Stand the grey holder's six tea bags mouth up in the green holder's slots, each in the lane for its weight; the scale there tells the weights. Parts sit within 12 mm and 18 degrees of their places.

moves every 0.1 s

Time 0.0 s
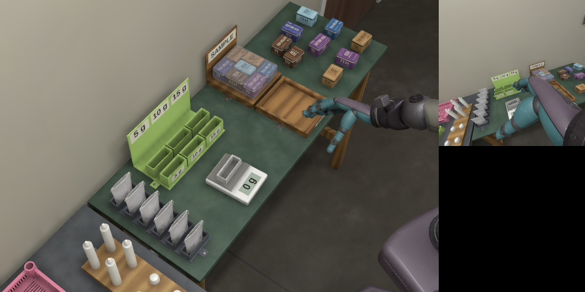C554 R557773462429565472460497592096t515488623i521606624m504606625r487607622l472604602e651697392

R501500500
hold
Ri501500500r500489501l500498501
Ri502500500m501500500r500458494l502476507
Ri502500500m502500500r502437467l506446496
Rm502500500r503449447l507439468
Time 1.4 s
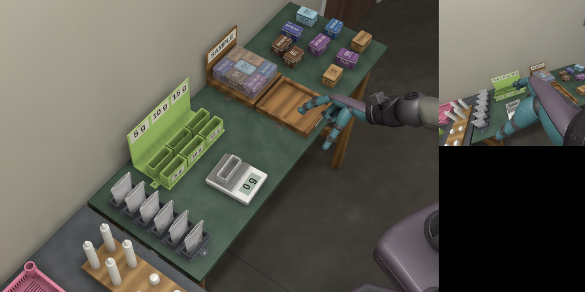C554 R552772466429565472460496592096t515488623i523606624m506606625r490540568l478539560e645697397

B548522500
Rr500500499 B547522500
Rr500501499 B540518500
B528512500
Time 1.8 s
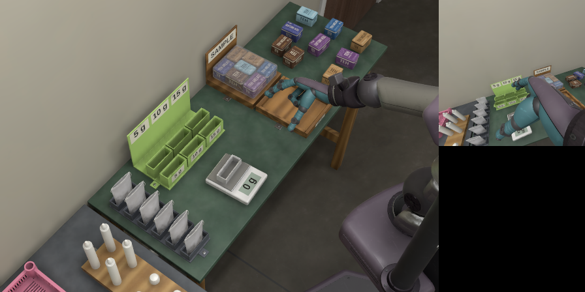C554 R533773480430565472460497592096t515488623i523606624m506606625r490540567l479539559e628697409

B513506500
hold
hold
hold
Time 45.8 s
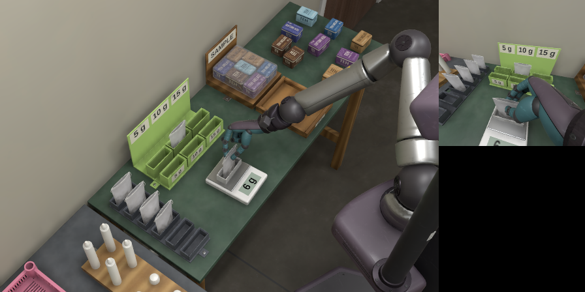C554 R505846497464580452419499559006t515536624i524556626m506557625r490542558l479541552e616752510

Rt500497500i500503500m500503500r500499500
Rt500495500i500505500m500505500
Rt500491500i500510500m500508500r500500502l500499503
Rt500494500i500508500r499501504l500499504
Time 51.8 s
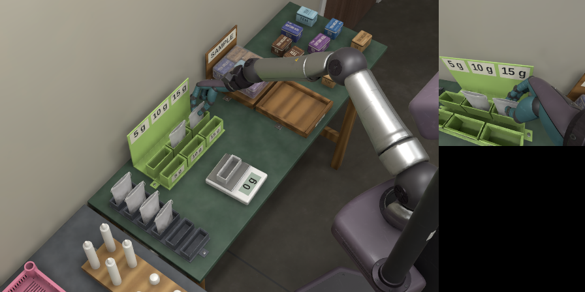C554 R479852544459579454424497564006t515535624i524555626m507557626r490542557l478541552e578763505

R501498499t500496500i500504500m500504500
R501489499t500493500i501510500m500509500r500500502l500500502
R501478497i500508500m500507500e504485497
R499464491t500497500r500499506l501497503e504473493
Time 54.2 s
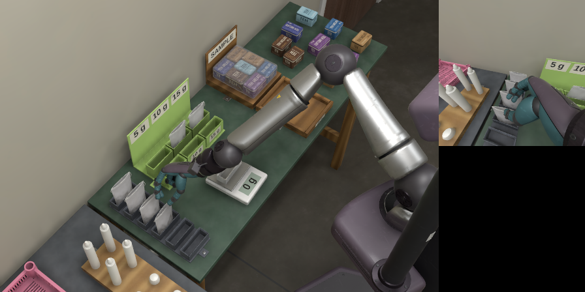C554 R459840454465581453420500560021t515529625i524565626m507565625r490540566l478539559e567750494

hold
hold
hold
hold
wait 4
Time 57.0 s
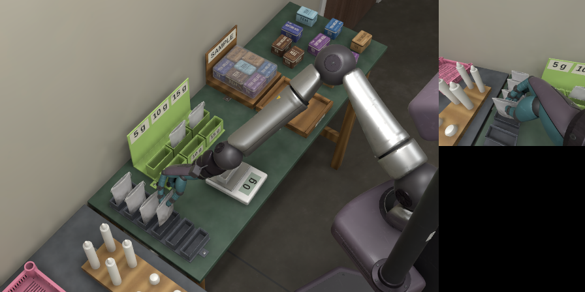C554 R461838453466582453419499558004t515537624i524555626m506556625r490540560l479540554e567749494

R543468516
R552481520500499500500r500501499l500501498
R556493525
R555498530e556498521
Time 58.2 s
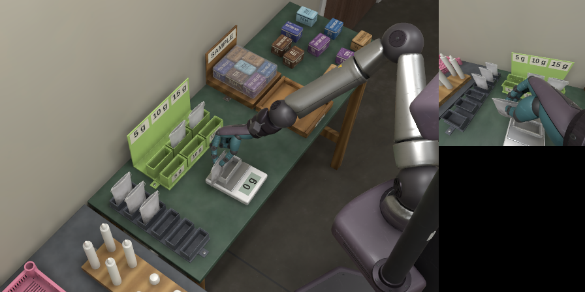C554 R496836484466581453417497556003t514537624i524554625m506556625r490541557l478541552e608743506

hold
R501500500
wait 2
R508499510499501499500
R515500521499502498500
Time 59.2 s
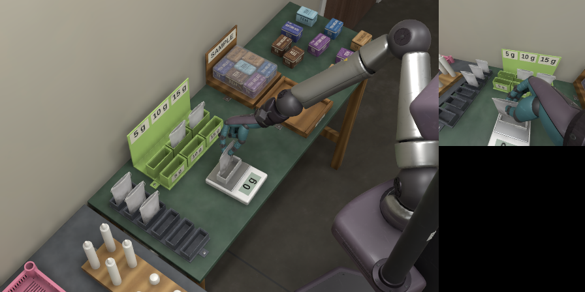C554 R503837494467581452419502559003t514537624i524554625m506556625r490541557l478541552e610738503

R506509508
R503513503500501498500
R502516500
R501518500
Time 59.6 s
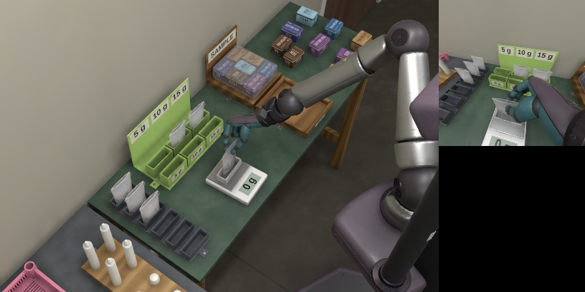C554 R505841497468582452420504560003t514537624i524554625m506556625r490541557l478541552e609739504

R501516499
R501513499
R501508499500500501500
hold
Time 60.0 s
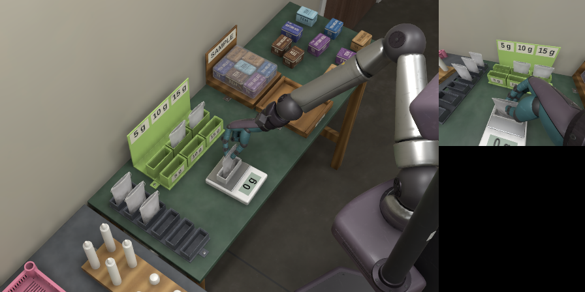C554 R505846497468582452420504560003t514537624i524554625m506556625r490541557l478541552e610744507

hold
hold
hold
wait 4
Rt500504499i500498500m500499500
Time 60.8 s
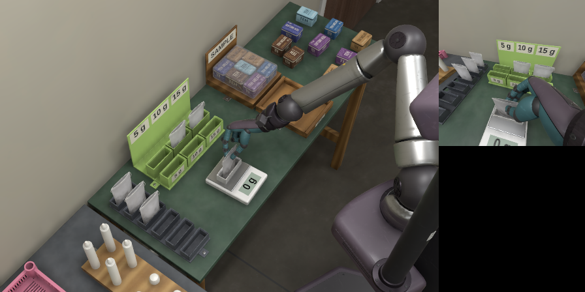C554 R505846497468582452420504560003t514537624i524554625m506556625r490541557l478541552e610746507

Rt501500500i500499500m500499500
Rt500498500i500502500m500502500
Rt500496500i500505500m500504500
Rt500491500i500509499m500511500r500500502l500500502
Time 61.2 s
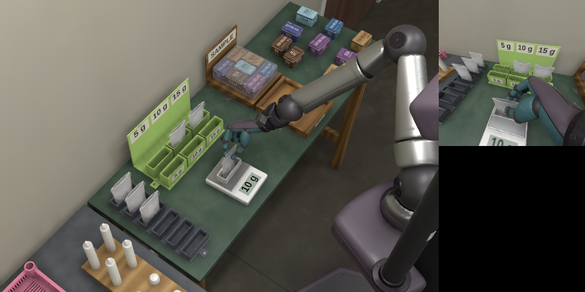C554 R505846497468582452420504560010t515534624i524558626m506559625r490541557l478541552e610746507

Ri500510500m500508500r500498503
Rt500495500r500499506l501498505
hold
Rr500500504l500500503
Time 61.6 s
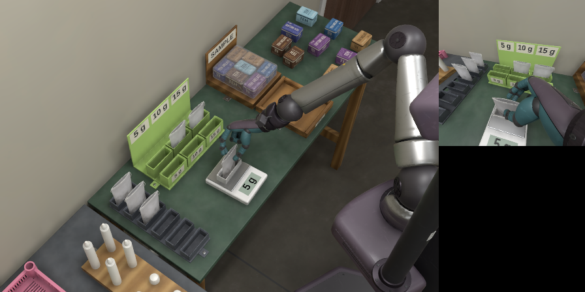C554 R505846497468582452420504560024t515527624i524566626m506566625r490540564l479539557e610746507

Rl500500502
Rr500500502l500500502
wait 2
R500499498506497498500t501504499i500498499m500499499
R499498498510494497500t501508498i499496499m500497499r500501498l501500498
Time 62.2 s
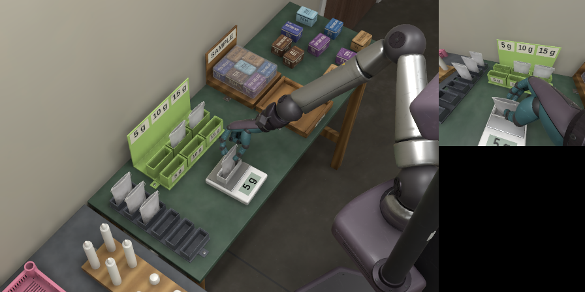C554 R505846497470583454419503559021t515529624i524565625m506566625r490540566l478539559e610745507

R499497498511493497500t500503500i500498500m500499500r501500500l501500500
R500497499507495498500t500503499i500498500m500499500r500500498l500500499
R501498499504497499500t500501501i500497500m500497501r500500501l500500502
Ri500496500l500500501
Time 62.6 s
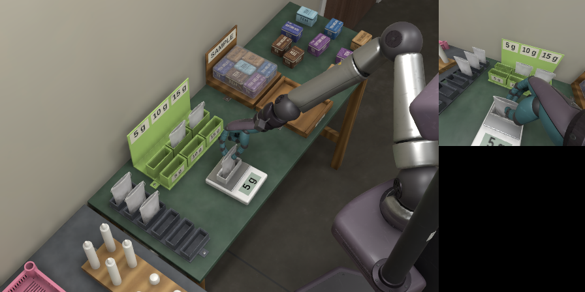C554 R504846497474588460416500554014t515533624i523562625m506563625r490540565l479539559e607741505

R501500499t500501501i500496501m500496501
Rt500503500i500496500m500495500r500500501
Rt500504500i500495500m500495500
Rt500504500i500494500m500494500
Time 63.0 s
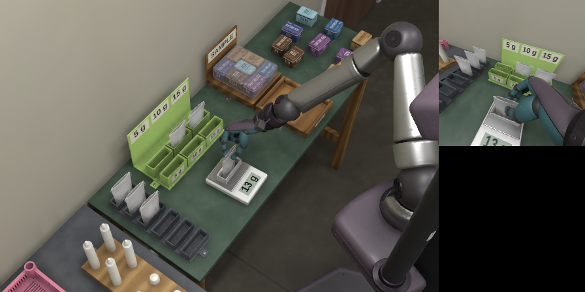C554 R504846497474588460416500554008t515535625i524557626m506558626r490540566l479539559e606741505

Rt500501500i500499500m500499500
R501498499t500506498i499498498m500498498r500500499l500500499
R501491499t501508497i499498498m500498498r500500497l501500497
R500480499t501509497i499496498m500496498
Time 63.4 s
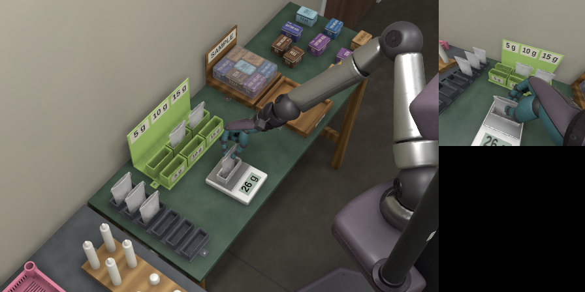C554 R504845496474588460416500554006t515536624i524557625m507557625r490540564l479539558e606740504

R497466499r500500497
R493455498t500507498r500500497l500500498
R482450498m499496499l500500498e474450457
R471449497r500500497l500500498e465455453
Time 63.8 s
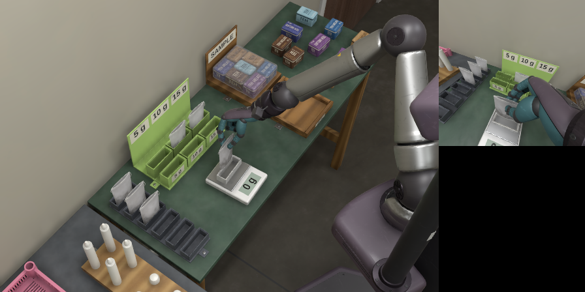C554 R501830496474588460416500554005t515537624i523556625m506556625r490540561l479539555e602726494

R458454498r500500497l500501498e457466454
R451459499e453478458
R446465503500501500500e452488464
R444469507i500496499r500501499l500501499e450496466
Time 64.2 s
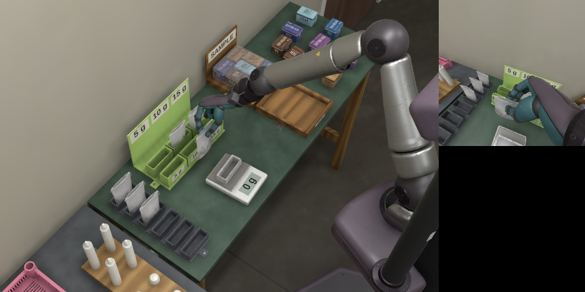C554 R484817497474588460416500554004t515537624i523556625m506556625r490540559l479540553e587717480

R443472511501502501500e449503468
R443476513501503501500e447509468
R443485514501503501500r499501499e447519476
R444499514501503501500e447529484
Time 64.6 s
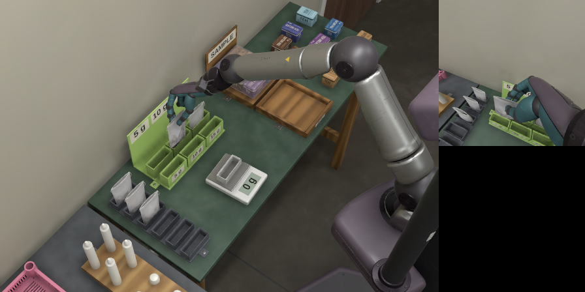C554 R464810501473588461417500556004t515537624i524555625m506556625r490541558l478541552e569719469

R453521513e453537494
R464539510501503501500
R478552506
R488556504501503502500
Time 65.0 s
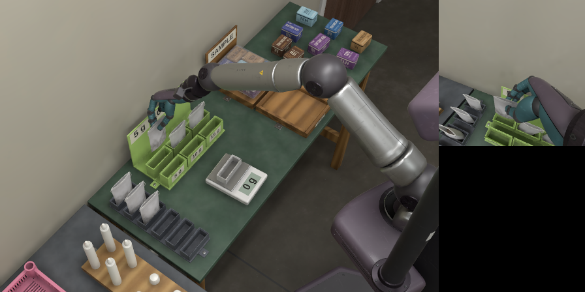C554 R451823505472588462419499558004t515537624i524555625m506556625r490542557l478541552e555732469

R495549502501503502500
R499538501500503501500
R501522500500502501500
hold
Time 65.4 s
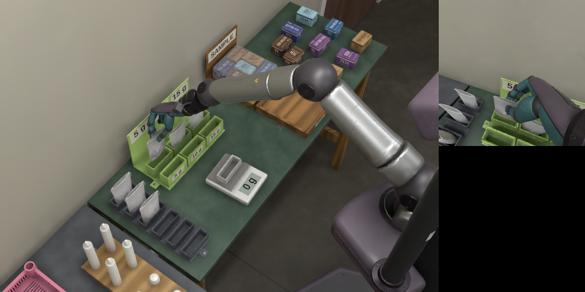C554 R450836505469588463420498560004t515537624i524555625m506556625r490542557l478541552e552740473

hold
hold
hold
R502505499501501499500e498503500
R502511498502501498500e495506499
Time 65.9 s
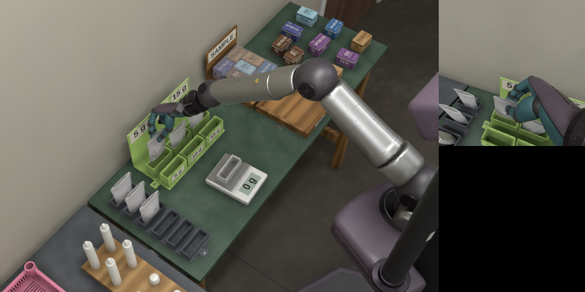C554 R450836505469588463421497561004t515537624i524555625m506556625r490542557l478541552e552741474

R502518498e495510502
R502523499e495515506
R502526500e497518510
R502527500e497520511
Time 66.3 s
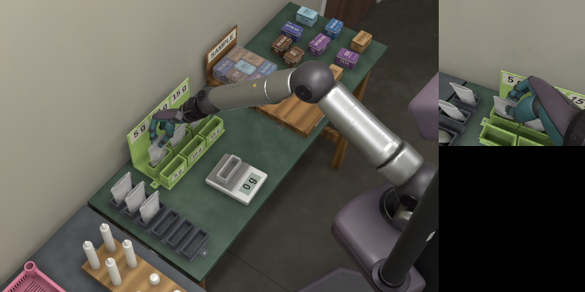C554 R451844505470589465421498561004t515537624i524555625m506556625r490542557l478541552e551745476

R501524499e498519510
R501519499e498516508
R501511500e499510505
R502505500e499505502
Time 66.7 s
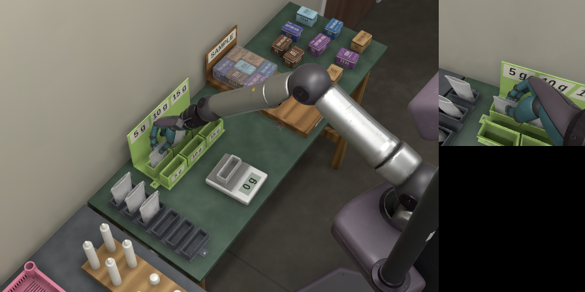C554 R450851505470589465421498561004t515537624i524555625m506556625r490542557l478541552e551750479

Re499502500
hold
hold
Rt501505499i499498500
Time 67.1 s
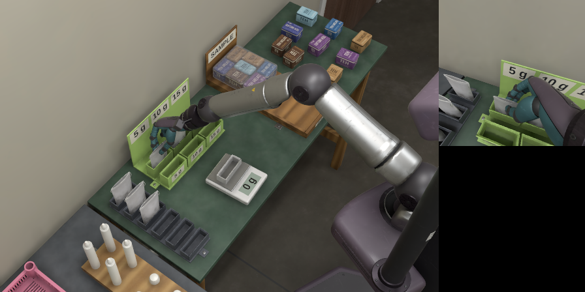C554 R451852505470589465421498561004t515537624i524555625m506556625r490542557l478541552e550750479

R501500500t500502500i500499500m500499500
Rt500499500i500501500m500501500
R501498499t500497500i500503500m500503500
R502488499t500495500i500505500m500505500
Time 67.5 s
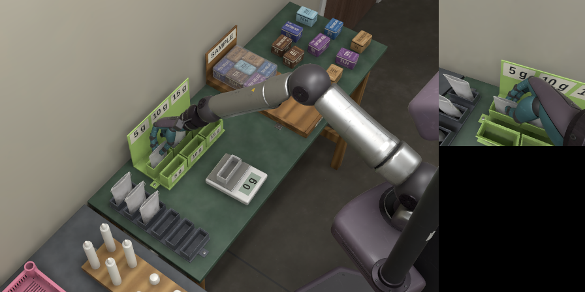C554 R450852505470589465421498561008t515535624i524558625m506558625r490542557l478541552e550751479

R502476497t500492500i500508500m500508500r500500503l501498502e501484490
R501462488t500495500i500506500r500499504l500499504e503472483
R500456475499500500500e504465477
R498464457498500501500r500500502l500500503
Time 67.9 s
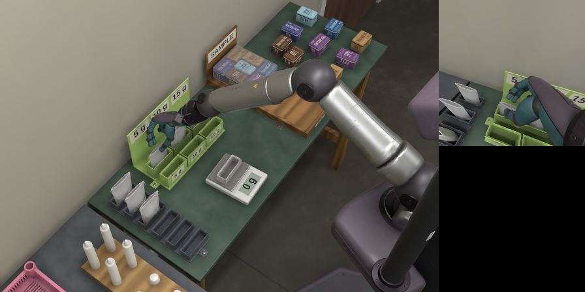C554 R450840500470589464421498561021t515529624i524564625m506565625r490541561l478540556e552742475

R498478444496499502500r500500502
R498493435495499503500l501500502
R497501432494498503500r500500502
R498506433494499503500r500500502
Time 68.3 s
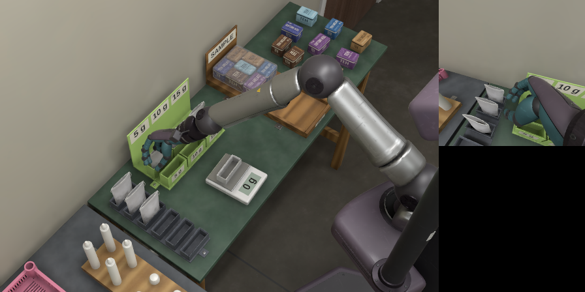C554 R449837478468585459420499561021t515529624i524564625m506565626r490541564l479540558e554736472

R498508436494499503500r500500502l500500501e508519527
R499512450494499503500l500499501
R499513466495498503500r500500501
R500511482496499503500
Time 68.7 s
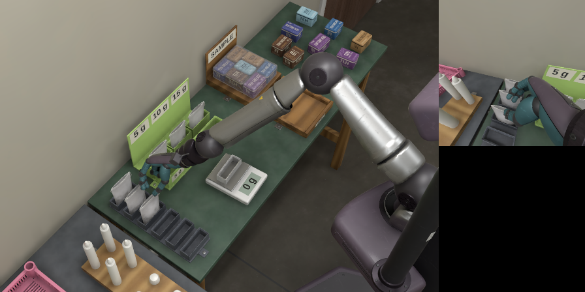C554 R448841462466582454420500560021t515529624i524564625m506565626r490541565l478539559e557744482

hold
hold
hold
hold
hold
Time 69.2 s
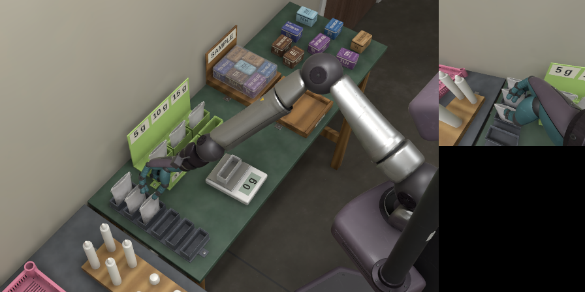C554 R448842461465581452420500560021t515529624i524564625m506565626r490541565l478539559e558748486

hold
R502499500
hold
R502499500
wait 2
R500505498
R499511497
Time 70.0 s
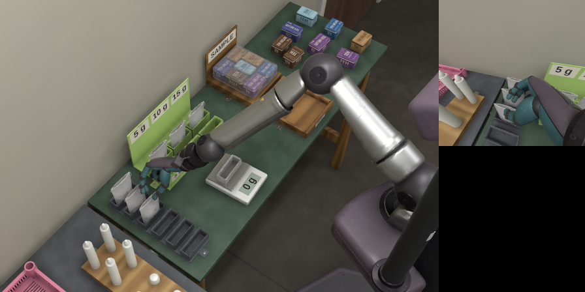C554 R448843461465581452420500559021t515529624i524564625m506565626r490541565l478539559e558749486

R499518496
R499520497
R500519498
R501516499t500505500i500495500m500495500
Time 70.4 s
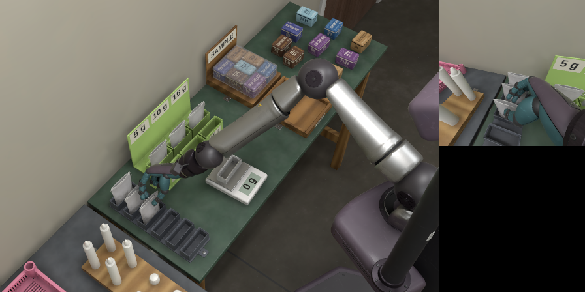C554 R447850460465581452420500559021t515529624i524564625m506565626r490541565l478539559e557756489

R501510499
Ri500495500m500494500
Rt500504500i500495500m500494500
R502500500t500504500i500495500m500494500
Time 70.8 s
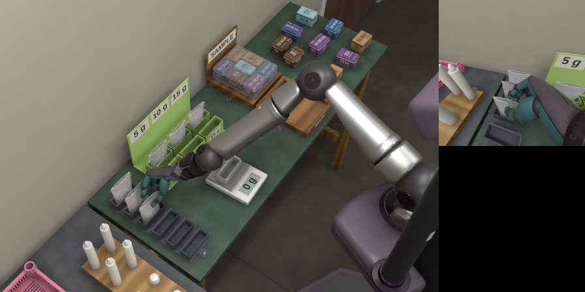C554 R447852460465581452420500559009t515534625i524558626m506558626r490541565l478539559e557759490

Rt500499500i500494500m500499500
Rt500504499i499498499m500498499
Rt500509497i499498498m500497497r500500498l501500498
R501498499r500500497
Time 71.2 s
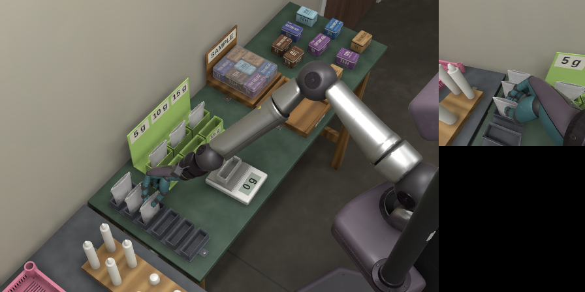C554 R447852460465580452420500560008t515534624i524557625m506557625r490541564l479539558e557760491

R501491500i499497499m500496499l501501497
R501480500i499496499m500495499r500500497
R504468501r500500497l501500498
R508459502l500500498e505454481
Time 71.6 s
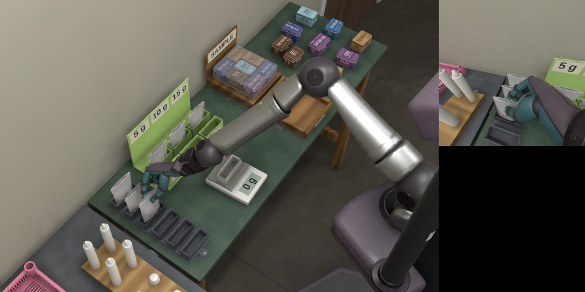C554 R447846460465581452420500560006t515535624i524556625m507556626r490541561l479540555e558754489

R521459508r500500497l500500498
R534464515
R548476522500499500500r500501498l500501498
R554486526
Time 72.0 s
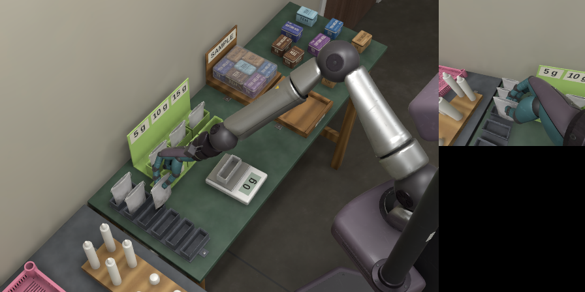C554 R459835466465581452420500559006t515535624i524556625m507556626r490541558l478540553e567741489

R557493527501498500500
R558496526501498501500
R558496526e557498524
R558497526500498501500
